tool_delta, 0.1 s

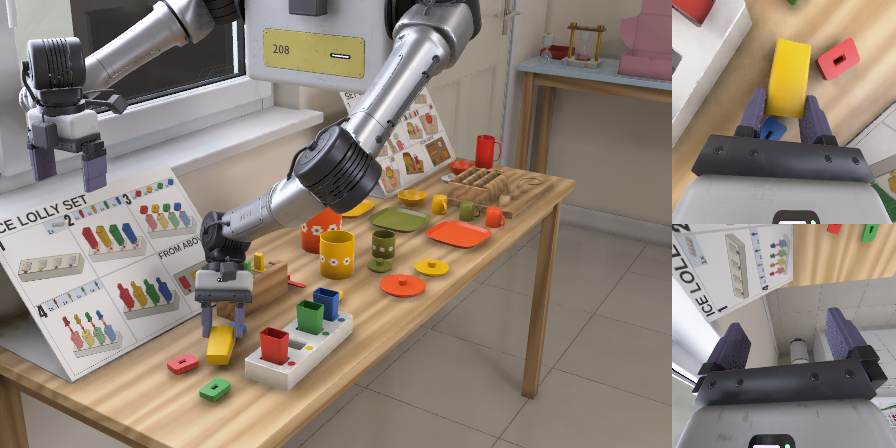R -405 412 1185, 0 100 0, 88 0 -48, 94. L -187 712 1236, 0 85 -53, -100 0 0, 43. Base. Camera 747, 1 38 93, 100 -1 0

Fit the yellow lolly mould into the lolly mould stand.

R499500500 L511498483496475508488 B500500500
